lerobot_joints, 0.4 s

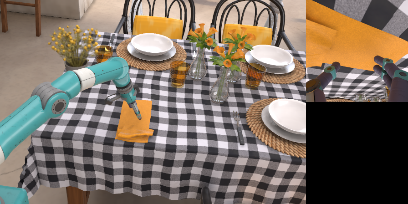R joints 35 62 35 -28 74 -82, 551 -381 796, 23 -30 -93, 87 48 6, 59, tips 0 -37 122, 10 36 123, -10 36 123. Torso joints 380. Camera -504 -508 1628, 80 5 -59, 12 -99 7
{"j1.pos": 35.4, "j2.pos": 61.7, "j3.pos": 34.9, "j4.pos": -28.0, "j5.pos": 73.5, "j6.pos": -81.9, "grip.pos": 56, "thumb_x.pos": 0.0, "thumb_y.pos": -37.4, "thumb_z.pos": 122.1, "index_x.pos": 9.7, "index_y.pos": 36.2, "index_z.pos": 123.2, "middle_x.pos": -9.7, "middle_y.pos": 36.2, "middle_z.pos": 123.2, "t1.pos": 380.1}

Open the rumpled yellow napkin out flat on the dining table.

{"j1.pos": 35.4, "j2.pos": 63.2, "j3.pos": 32.9, "j4.pos": -28.2, "j5.pos": 73.9, "j6.pos": -82.0, "grip.pos": 57, "thumb_x.pos": 0.0, "thumb_y.pos": -38.1, "thumb_z.pos": 122.3, "index_x.pos": 9.7, "index_y.pos": 36.6, "index_z.pos": 123.2, "middle_x.pos": -9.7, "middle_y.pos": 36.6, "middle_z.pos": 123.2, "t1.pos": 380.1}
